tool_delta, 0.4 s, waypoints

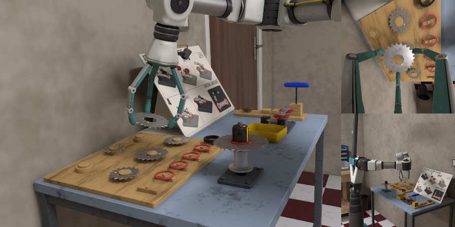R -66 207 838, -26 96 11, 19 16 -97, 94, tips 0 -53 199, 47 27 200, -46 27 199. Camera 322, -2 23 97, 100 7 0

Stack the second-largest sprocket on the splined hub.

R569597423499500437485t500508499i488494499m511494499
